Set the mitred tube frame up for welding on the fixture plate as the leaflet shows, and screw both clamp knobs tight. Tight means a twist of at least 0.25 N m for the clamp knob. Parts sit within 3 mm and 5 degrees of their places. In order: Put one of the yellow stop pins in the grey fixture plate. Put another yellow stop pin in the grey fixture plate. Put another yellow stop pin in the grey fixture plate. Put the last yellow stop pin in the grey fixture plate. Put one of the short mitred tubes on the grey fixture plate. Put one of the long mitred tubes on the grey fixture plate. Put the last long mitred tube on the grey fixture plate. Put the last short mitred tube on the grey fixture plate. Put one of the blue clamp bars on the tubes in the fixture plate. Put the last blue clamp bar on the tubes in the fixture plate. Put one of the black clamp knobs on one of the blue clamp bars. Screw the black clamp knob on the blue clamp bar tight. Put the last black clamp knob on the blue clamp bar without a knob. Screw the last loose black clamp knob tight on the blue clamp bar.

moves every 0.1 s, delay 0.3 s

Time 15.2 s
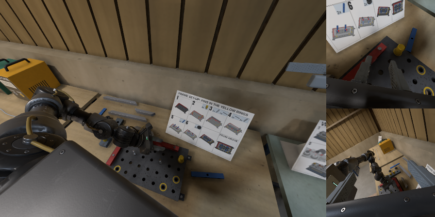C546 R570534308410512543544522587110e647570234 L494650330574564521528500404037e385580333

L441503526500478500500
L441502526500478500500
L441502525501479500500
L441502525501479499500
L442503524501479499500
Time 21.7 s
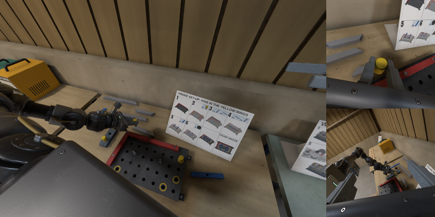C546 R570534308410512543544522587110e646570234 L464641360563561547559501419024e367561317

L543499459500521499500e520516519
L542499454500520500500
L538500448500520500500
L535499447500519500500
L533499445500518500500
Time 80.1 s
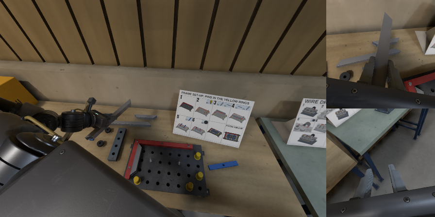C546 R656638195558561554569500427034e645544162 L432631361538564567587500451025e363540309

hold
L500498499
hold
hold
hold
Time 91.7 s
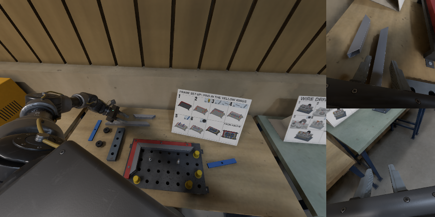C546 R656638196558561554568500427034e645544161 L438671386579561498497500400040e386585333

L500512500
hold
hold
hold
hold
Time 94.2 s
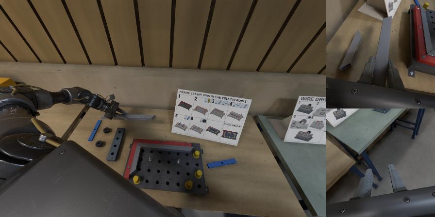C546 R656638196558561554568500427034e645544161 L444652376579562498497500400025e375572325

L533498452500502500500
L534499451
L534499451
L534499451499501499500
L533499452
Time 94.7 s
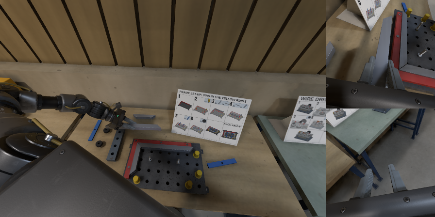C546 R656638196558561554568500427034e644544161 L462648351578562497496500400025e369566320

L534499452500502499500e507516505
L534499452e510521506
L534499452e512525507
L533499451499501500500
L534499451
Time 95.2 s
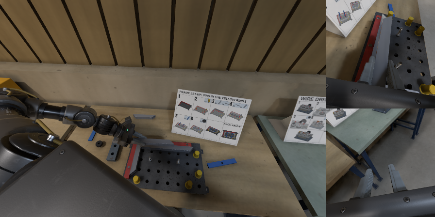C546 R656638196558561554568500427034e645544161 L478648329579561496494500400025e370571321

L533501452
L532506454500501499500
L529512458500502499500
L520518470
L510519484
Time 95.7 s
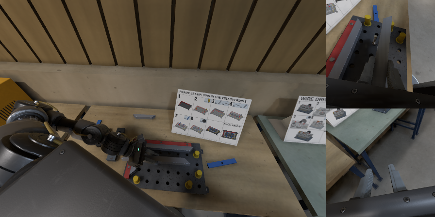C546 R655638196558561554568500427034e644544161 L495648306579562495493500400025e378587324

L503513494
hold
hold
hold
hold
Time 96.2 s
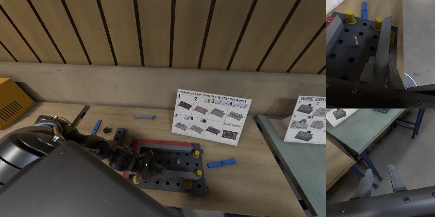C546 R656638196558561554568500427034e645544161 L502656295579561493492500400025e386604320

L499501500
L498504500
L498509500
L499512500
L500514499
L500516499
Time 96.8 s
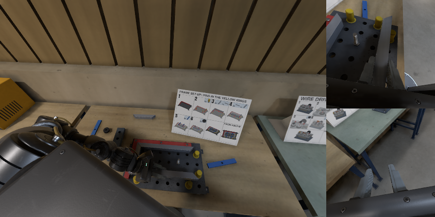C546 R656638196558561554568500427034e644544161 L502657295579561494492500400025e386604319

L500516499
L499515499
L499509500
hold
L500500500500500500500
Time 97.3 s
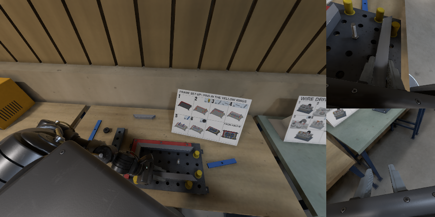C546 R655638196558561554568500427034e644544161 L502665295579561494492500400025e386607317

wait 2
L500501500500500500515
L500501500500500500509
hold
L500500500
hold
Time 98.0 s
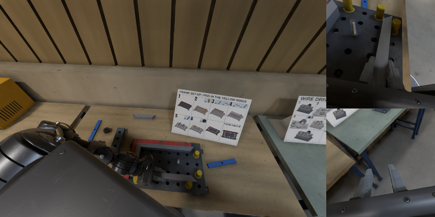C546 R656638196558561554568500427034e644544161 L502667295579561493492500400026e387608316

hold
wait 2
L500486500
L499471502
L496461512
L492463524500499501506
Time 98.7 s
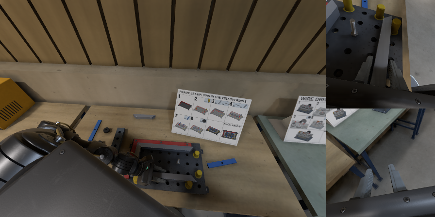C546 R656638196558561554568500427034e644544161 L502665295579561493492500400034e386608316

L487477540
L483494550500500502500
L481503555
L481505556500500501500
L481506556500499501500e495477507
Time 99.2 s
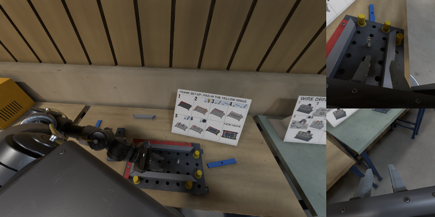C546 R655638196558561554568500427034e644544161 L498652306579562494493500400040e383596323

L482505555500499502500
L482505555
L482505556500500502500
L481506556
L481505556501500502500
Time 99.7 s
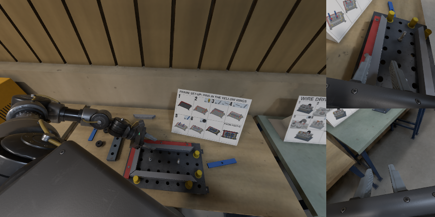C546 R656638196558561554568500427034e645544161 L488654334577564495493500400040e379583327

L481506555501499502500
L481505555
L482506554500499502500
L481505556
L482506555500500502500
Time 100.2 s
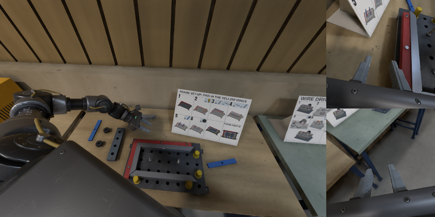C546 R656638196558561554568500427034e645544161 L478657364575566495494500400040e383581331

L482507556
L483512554500499502500
L484517549501499502500
L489521534
L493521520
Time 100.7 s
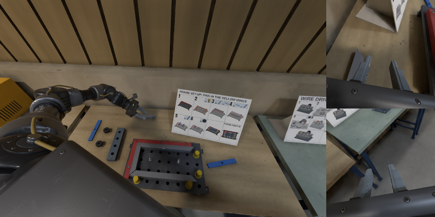C546 R656638196558561554568500427034e645544161 L470660389574567495494499400040e393583339

L497515507
hold
L500502500500500501500
hold
hold
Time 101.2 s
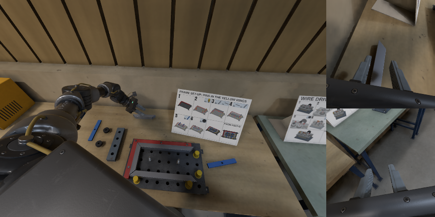C546 R655638196558562554568500427034e644544161 L465668402573568496495500400040e410586347

hold
hold
L499500499
hold
L499500499
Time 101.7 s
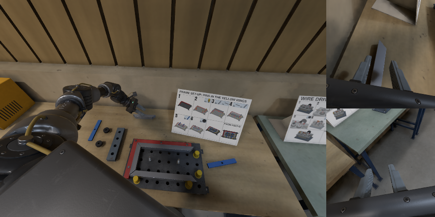C546 R655638196558561554568500427034e644544161 L465668402573569496495500400040e411586347

hold
hold
hold
L500508500
L500516500
L501521500
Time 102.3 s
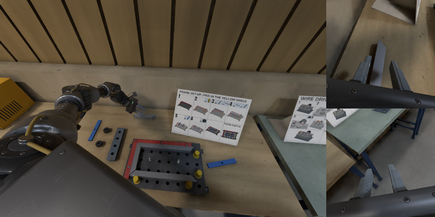C546 R656638196558561554568500427034e644544161 L465668402573569496495500400040e410586347

L501519500
L500518500e511509500
L500515500e509508499
L500510500e507505499
Le503503499
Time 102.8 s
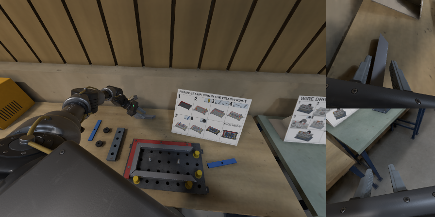C546 R655638196558561554568500427034e644544161 L465676401573569496494500400040e416591348

hold
hold
hold
L500500500500500500460
hold
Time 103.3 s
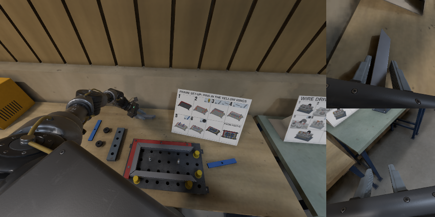C546 R656638196558561554568500427034e644544161 L465680402573569496495500400040e419593348

hold
hold
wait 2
L500486500
L500472499
L501458498500501500500
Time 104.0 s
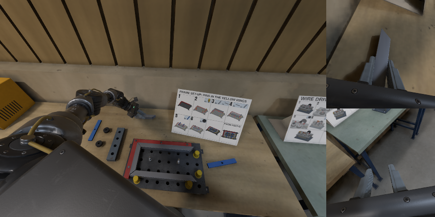C546 R656638196558561554568500427034e645544161 L465680402573569496495500400025e419593348

L504453494500503500500
L509451489500506500500
L515454482500509499500
L522461473500513499500
L528470465500516499500
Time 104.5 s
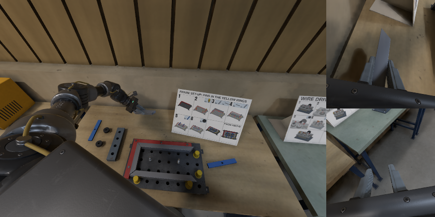C546 R656638196558561554568500427034e645544161 L466664400572569495492500400025e408584347

L531480460500519500500
L533489458499520500500
L533495458499521500500
L533499459499520500500
L532499459500520500500
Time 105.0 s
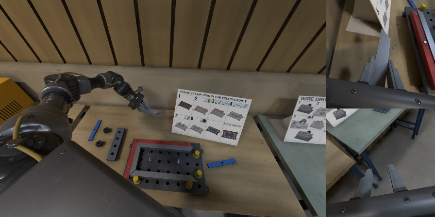C546 R656638196558561554568500427034e645544161 L478648385569569477468501405025e403574347

L532500459500520500500
L532499458500520500500
L531499459499520500500
L531499460499520500500
L531499460500520499500
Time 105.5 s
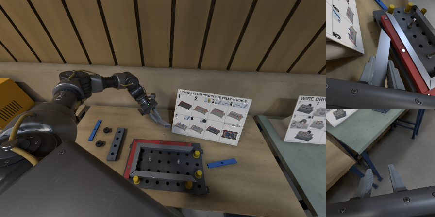C546 R656638196558561554568500427034e645544161 L495648365557569455438500422025e413573352

L530500460500519500500
L530500460500519500500
L531499460500520500500
L530499460500520500500
L530499461500520500500
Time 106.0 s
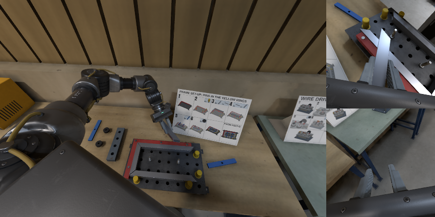C546 R656638196558561554568500427034e645544161 L511648342536569437414500450025e435574357

L530499462500520500500
L530500462500519500500e558492494
L530502461500519500500e562485491
L529507463500519500500e566482486
L527513466500518500500e564485480
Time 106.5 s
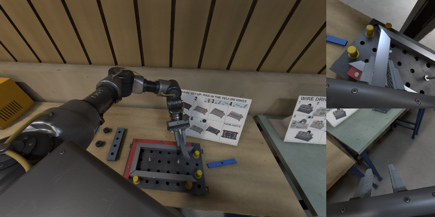C546 R655638196558562554568500427034e644544161 L526648323513569429402500482025e462573357

L519518476500513500500e549493481
L510519487500507500500e529500486
L503513496500502499500e511502494
hold
hold
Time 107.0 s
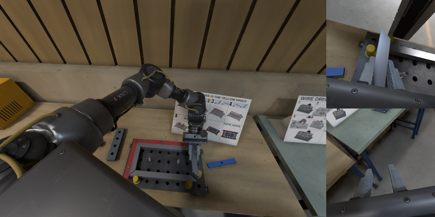C546 R655638196558562554568500427034e644544162 L537655309494569428400499508025e488567349

hold
hold
hold
L500501501
L501503502
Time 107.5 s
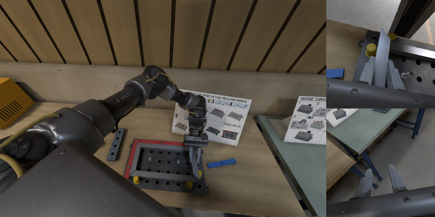C546 R656638196558561554568500427034e644544161 L538656309494569428400500508025e489568349

L501508501
L501512500
L500516500
L500517500500500500500
L500517500
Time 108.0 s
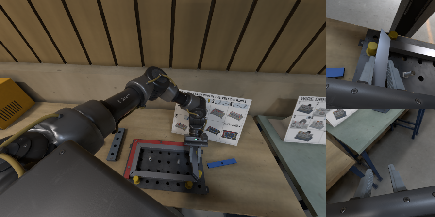C546 R656638196558561554568500427034e644544161 L538659309494569427400500508025e490569348

L501515500
L501509500
hold
L500500500
hold
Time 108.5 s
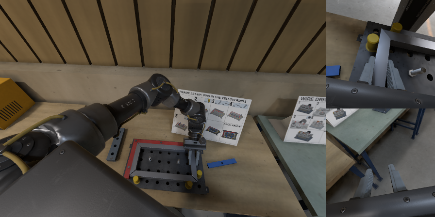C546 R656638196558561554568500427034e645544161 L538667309494568427400500508025e493575345

hold
L500500500500500500515
L500500500500500500509
hold
L500500500
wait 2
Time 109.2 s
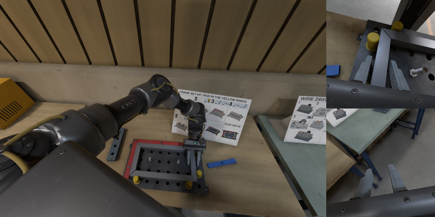C546 R655638196558561554568500427034e644544161 L538667309494569428400500509040e493575345

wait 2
R497501506500497500506 L500485500
R493502513500493500500 L499470501500499500500
R486503524500487500500e498498497 L493460504500494500500
R481505532500483500500 L485461506499488500500
R478505537500480500500 L478471509499483500500
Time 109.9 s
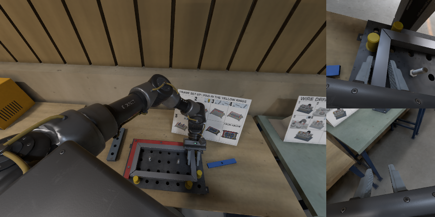C546 R655639196557561555569500428034e644544161 L538666309494569427400500509034e493574345

R477506538500479500500 L475483512499481500500
R477506538501478500500 L474494512498480500500
R478507538501478500500 L475496512498480500500
R478507537500478500500 L474497511499479500500
R478506536500479501500 L474496512499479499500
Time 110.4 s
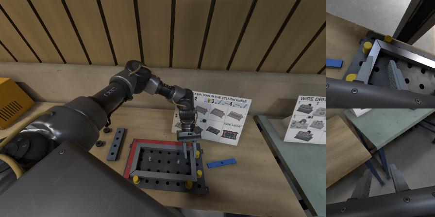C546 R647641212540561568587499450040e644544161 L531650312509569428401500488034e470566356

R477506536500479501500 L474497512499479499500e439503498
R477506536500479501500 L474497513499480500500
R477507536500478500500 L474497513499480500500
R478507536500478500500 L474497513499480499500
R477507535500478500500 L474497513499480499500
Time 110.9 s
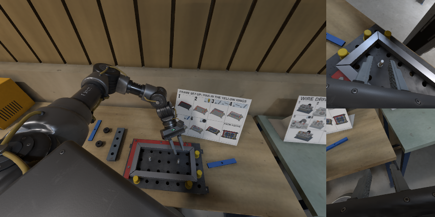C546 R634645232510560579599500488040e645546161 L517648319537567435413500451034e433570358

R477506535500479501500 L473496514500479499500
R477506535500479501500 L473497514500479500500
R479506534500479500500 L473497514500479499500
R479507533500479500500 L474497514499480499500
R479507533499479500500 L473497514499480499500
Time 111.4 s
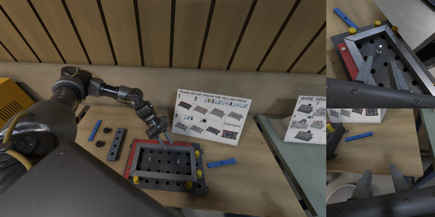C546 R624648248483560578598500521040e644553159 L506646325555566450433500426034e411570352

R478507533499479501500 L473497514499480500500
R478506533500479501500 L473497515500480500500
R478507533500479500500 L472497515500479499500
R478507533499478500500 L471497515500479499500
R478507532499478500500 L471497515500479499500
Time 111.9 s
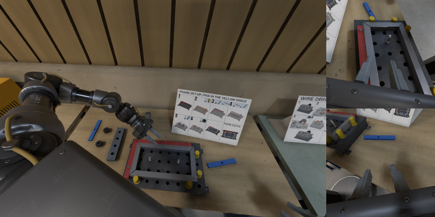C546 R613651265457559568584499554040e642580162 L492645332570565472463500407034e389569340

R478507532499479500500 L472497515500480499500
R479507532500479500500 L471498515500480499500
R480507532500479500500 L471497515500480499500
R480506531500479500500 L471497515500479499500
R479507532500479500500e496492575 L470497515500479499500
